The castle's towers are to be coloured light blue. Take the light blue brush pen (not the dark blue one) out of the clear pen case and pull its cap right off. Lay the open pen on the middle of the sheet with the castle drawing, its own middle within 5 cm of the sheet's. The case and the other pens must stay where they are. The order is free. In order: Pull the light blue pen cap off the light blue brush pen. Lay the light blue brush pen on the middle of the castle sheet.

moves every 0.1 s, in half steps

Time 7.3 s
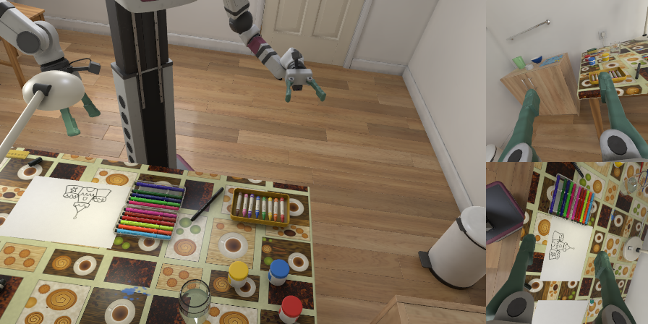C544 R415651425535590474491476403100e357556438 L566660488513507401401505488100e511639574

R500500500500500500460 L500500500500500500460
R501502490498504498460 L497496488500504500460
R502504474494510497460 L493488468498510498460
R503508458489516493500 L487478445496516496500
R503514444487522491465 L482472425496524494500
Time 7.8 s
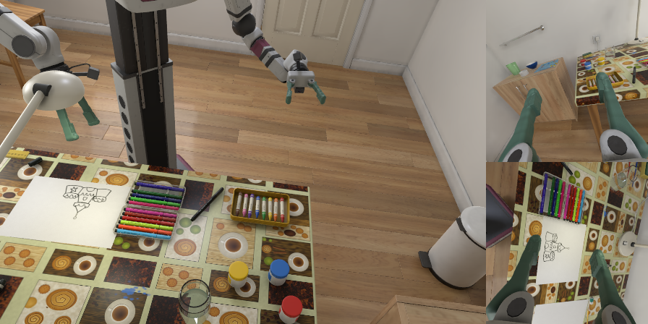C544 R416652419536587466481471406080e353562440 L564656480504504400400506497090e513639569

R507520439489526489500 L477466416498528494460
R509526443491528489500 L473464416500528494460
R512532453495530488500 L471464420500530494460
R519538460499530488500 L470464422502530494462
R527542466503528488500 L468464424503530494500
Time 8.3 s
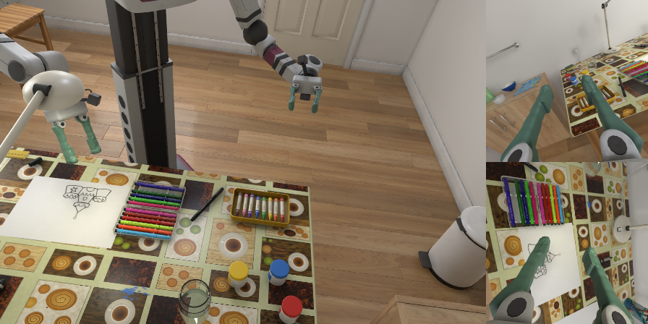C544 R419661405534582453454471416058e348591450 L556646457476504403404512524045e524637551

R534546471507528485500 L464462427505530494500
R540548473509528483500 L462462429507530493500
R542546475509526483500 L460462433509530493500
R542546473507526485500 L459462439511530491500
R540544469505528486500 L459462445511530491500
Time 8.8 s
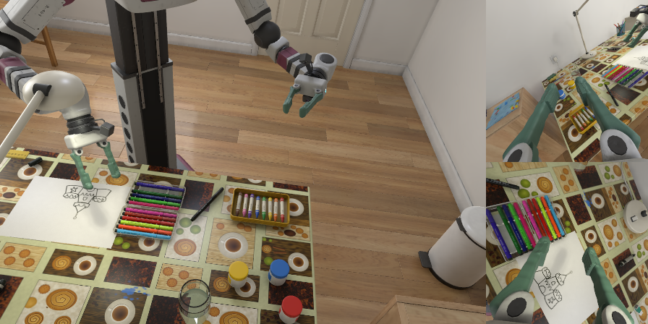C544 R431674397533580451430486430058e361618456 L546636438451515414416516551030e532630531

R537542467505528486500 L460462451513528491500
R535542467505528486500 L460462455515526491500
R538546469505528488500 L459462459517524489500
R540548471505528488500 L459464463517524489500
R540544477503526490500 L463464469519524488500
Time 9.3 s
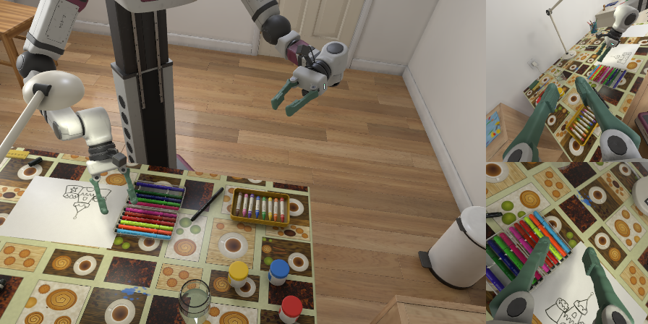C544 R441687388530579446413499450058e378632457 L534626427434532432432513572030e537617514

R537536487503522492500 L466464473521522486500
R526522494503514494500 L466464477521520484500
R510508497 L466464483521518484500
L467462489523516484500
L469462490523514484500
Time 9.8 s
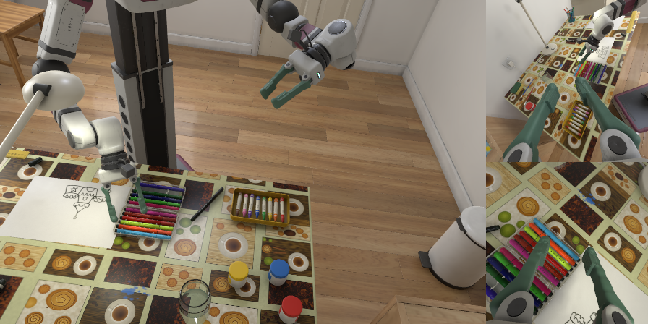C544 R446691387528579445409503458058e386635456 L525616421430554453447505585030e537601500

L475466494521512484500
L482474497517510487500
L490484499511506491500
R500500502
L500498502
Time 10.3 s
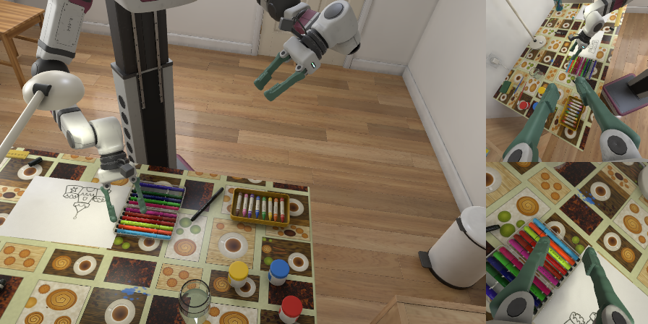C544 R446691387528579445409503458058e386635456 L522611420433565464453500588030e536590493

hold
hold
L500502500
L500504500
R500498500e496506498 L500508500e500508500
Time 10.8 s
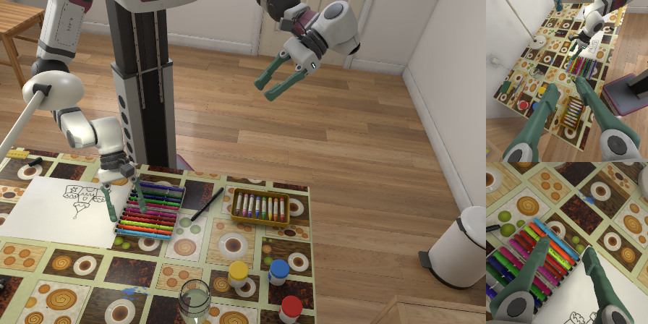C544 R446691387528579445409503458058e386635457 L522612421433564464453500588030e536591493

Re494512497 L500512500e500512500
Re494514497 L500514500e500516500
Re492514497 L500518500e500518500
Re492516495 L500522500e500522500
Re491520493 L500526500e500526500
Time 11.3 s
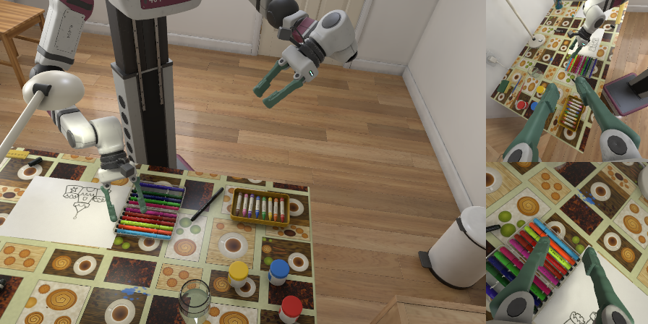C544 R446691387528579445409503458058e384639455 L522617421433564464453500588030e536595493

Re489522491 L500528500e500528500
Re489522489 L500530500e500532500
Re489524487 L500532500e500534500
Re489524485 L500536500e500536500
Re489524485 L500538500e500538500
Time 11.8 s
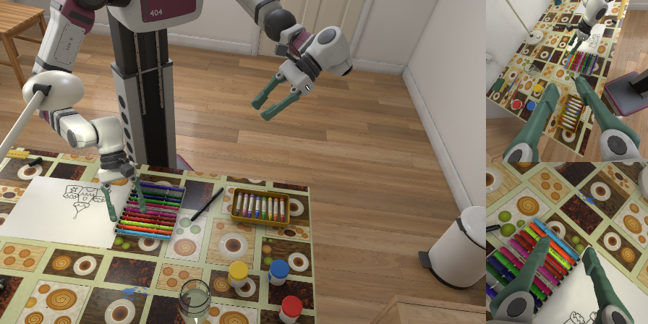C544 R446691387528579445409503458058e381645452 L522626420433564464453500588030e536604493

Re489524483 L500540500e500540500
Re488524481 L500542500e500542500
Re488524479 L500544500e500544500
R500498498e490522479 L500544500e500544500
Re490520479 L500544502e500542502
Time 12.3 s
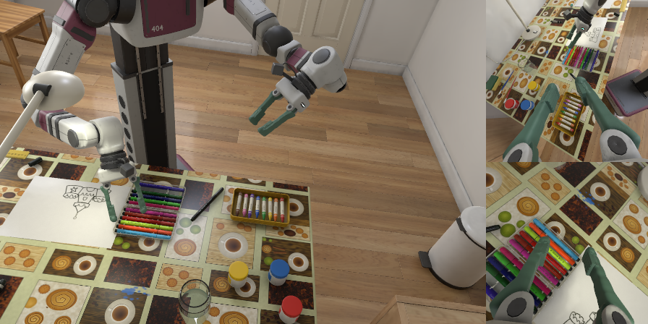C544 R446691387528579445409503458058e378652447 L522639420433564464453500588030e536616493

Re492520481 L500544502e500542502
Re492518481 L500544500e500542500
Re492518479 L500540500e500540500
Re492518479 L500540500e500540500
Re494516478 L500538500e500540500
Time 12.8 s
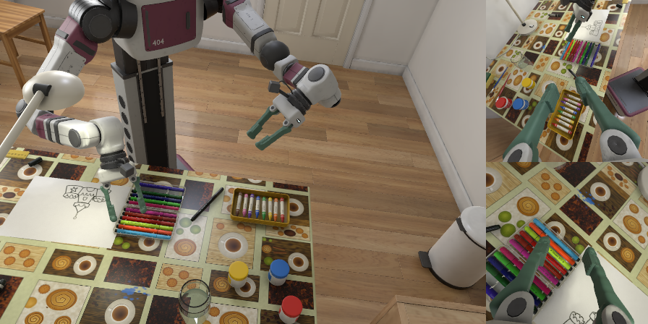C544 R446691387528579445409503458058e376657441 L522650420433564464453500588030e536627493

R500500500e494516478 L500538500e500538500
Re494514478 L500538500e500538500
Re496514478 L500538500e500538500
Re496512478 L500534500e500538500
Re496512478 L500532500e502536500
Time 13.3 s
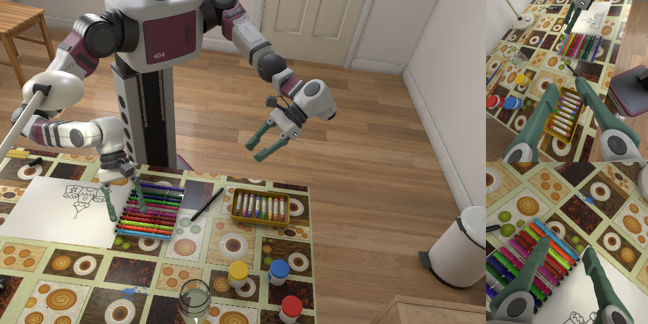C544 R446691387528579445409503458058e375660435 L522661420433564464453500588030e536638493

Re496512480 L502528502e502534500
Re499510484 L500526502e502530500
R500500500e499508488 L500522500e500524500
R500502500e499506492 L500520500e500520500
Re500506494 L500516500e500516500
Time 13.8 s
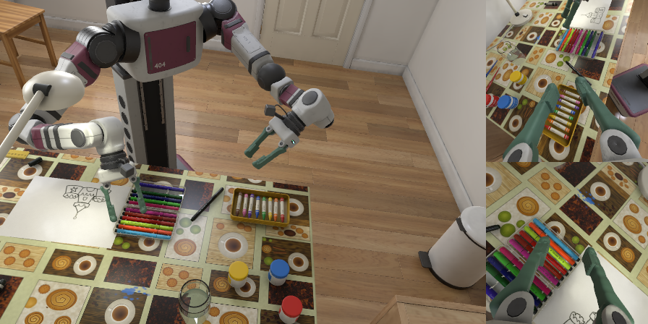C544 R446691387528579445409503458058e374662431 L522667420433564464453500588030e536646493

L500512500e498512500
L500510500e498510502
hold
hold
hold
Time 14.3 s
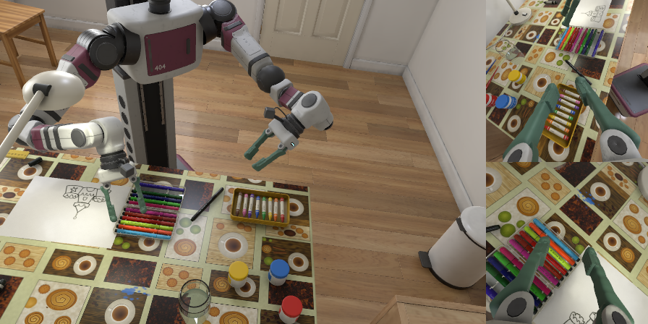C544 R446691387528579445409503458058e374663430 L522668420433564464453500588030e536647493

R496514500
R494526498498500500500
R492538499498500502500
R490546499
R494540500
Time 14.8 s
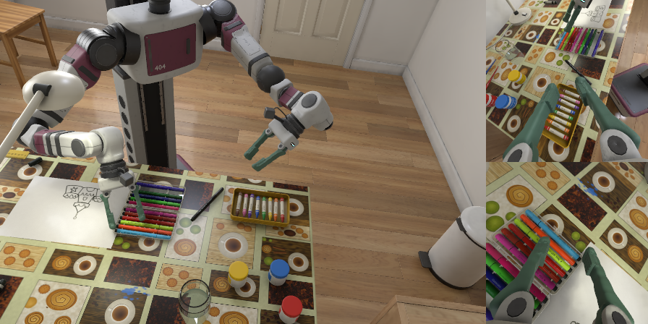C544 R444700387527579445409501458058e373668434 L522668420433564464453500588030e536647493

R498528500
R500518500
R500514502
R500514500
R500520500
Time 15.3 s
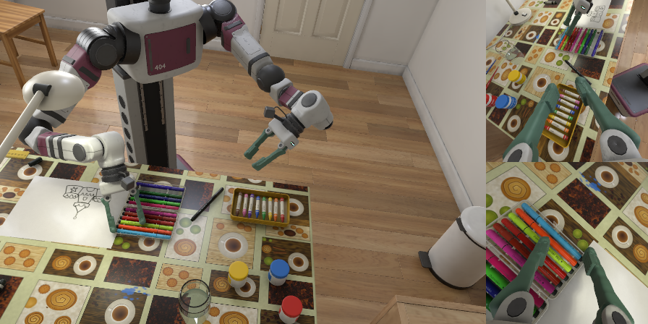C544 R444703387527578443410500457058e373671437 L522668421433564464453500588030e536647493

R500526500 L500502498
R498534500
R498534500506502498500
hold
R499506492502500500500
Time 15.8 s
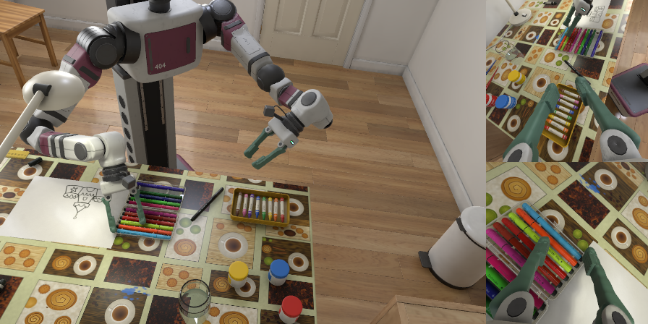C544 R444703387526577441410498457059e373672438 L522668421433564463453501588030e536648493

hold
hold
R500508500
hold
R500506498
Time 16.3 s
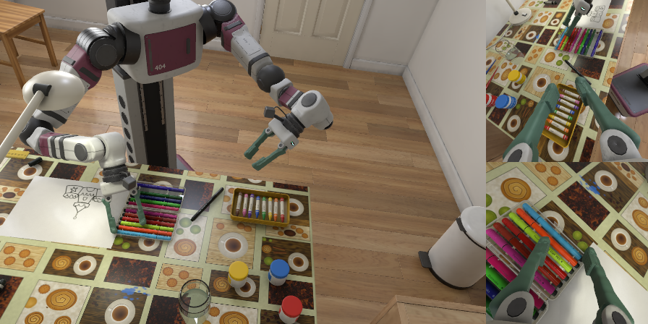C544 R444703386527577441410498456058e374672437 L522668421433564464453500588030e536648493

R498504498
R498500498
hold
hold
hold
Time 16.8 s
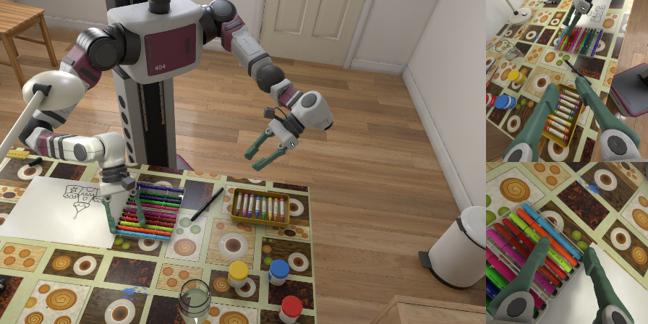C544 R444703386526577442410498457058e373672437 L522668421433564464453500588030e536648493

hold
hold
hold
hold
hold
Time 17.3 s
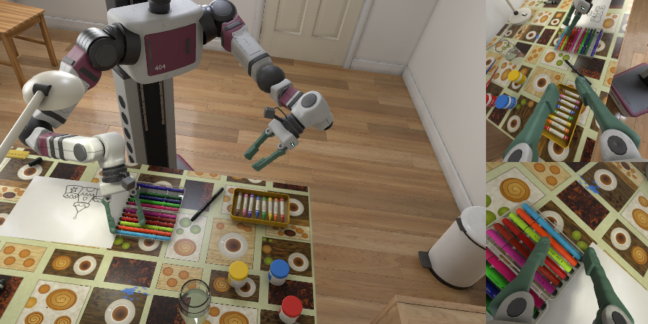C544 R444703386526577442410499457058e373671437 L522668420433564464453500588030e536647493

hold
hold
hold
hold
hold
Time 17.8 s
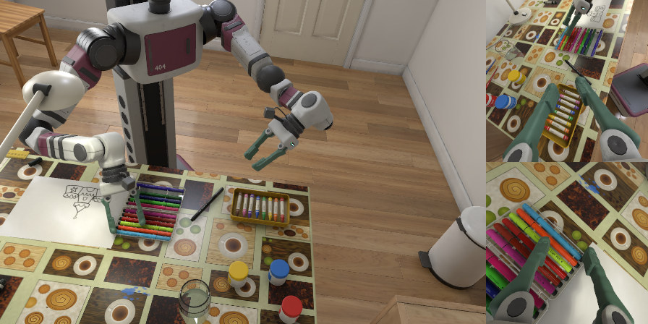C544 R444703386526577442410499457058e373671437 L522668420432564464453500588030e536647493

hold
hold
hold
hold
hold
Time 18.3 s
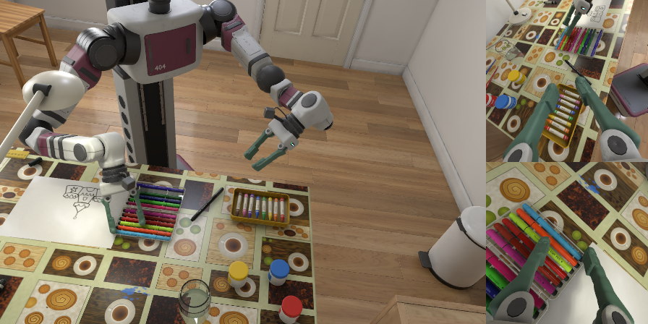C544 R444703386526577442410499457058e373671437 L522668420433564464453500588030e536648493

hold
hold
hold
hold
hold
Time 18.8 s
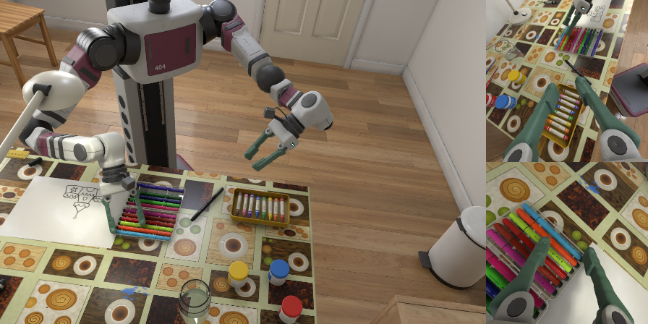C544 R444703386526577442410498457058e373671437 L522668420433564464453500588030e536648493

hold
hold
hold
hold
hold
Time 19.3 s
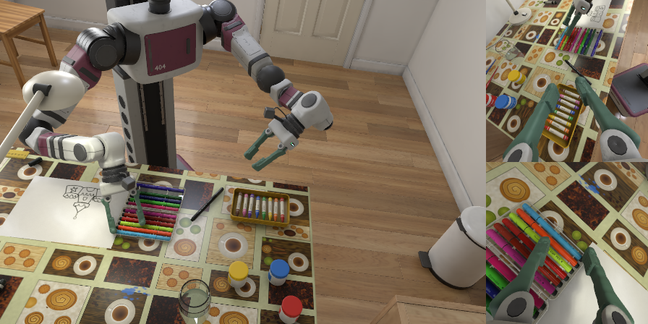C544 R444703386526577442410498457058e373671437 L522668420433564464453500588030e536648493

hold
hold
hold
hold
hold
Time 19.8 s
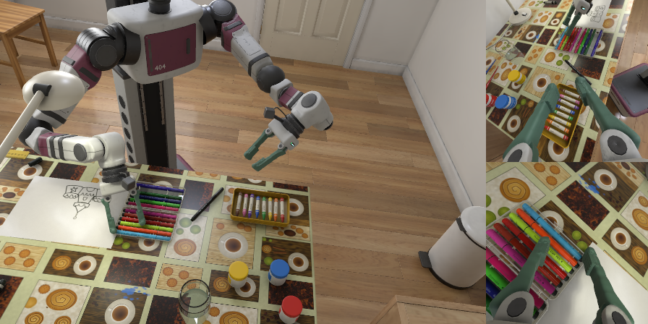C544 R444703386526577442410498457058e373671437 L522668420433564464453500588030e536648493

hold
hold
hold
hold
hold
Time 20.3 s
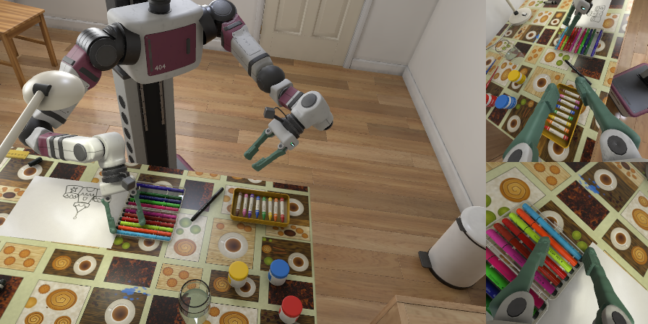C544 R444703386526577442410498457058e373671437 L522668420433564464453500588030e536648493

hold
hold
hold
hold
hold
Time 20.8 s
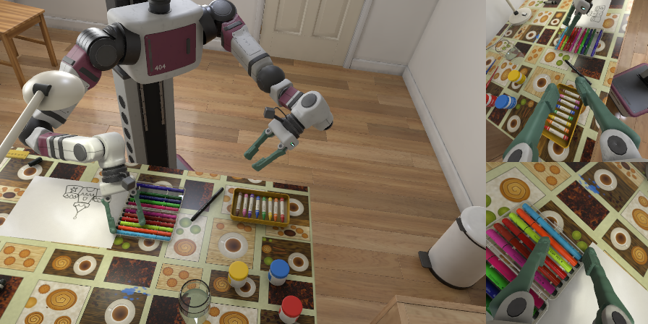C544 R444703386526577442410498457058e373671437 L522668420433564464453500588030e536648493

hold
hold
hold
hold
hold
